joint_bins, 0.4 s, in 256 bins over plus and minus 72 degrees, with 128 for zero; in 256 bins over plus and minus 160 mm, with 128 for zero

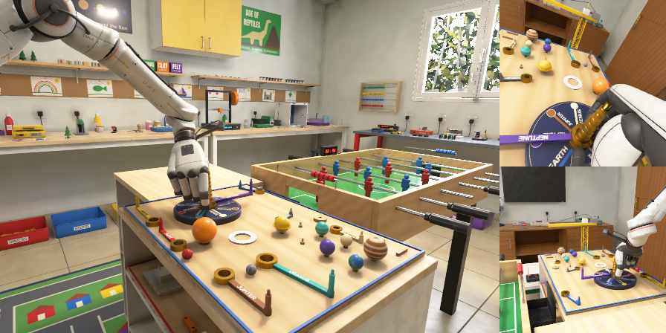R joints -20 45 81 -62 95 125, 657 55 810, 18 -10 -98, -44 -90 1, 27, tips 25 34 154, 24 101 156, 9 63 91, -15 60 81, -31 58 73. Torso joints 452. Base. Camera 292 -677 1101, 56 80 -21, 82 -57 2

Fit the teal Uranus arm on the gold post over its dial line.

128 124 127 126 133 123 51 128 128 128 127 128 128 128 128 135 128 127 133 128 128 131 128 128 128 128
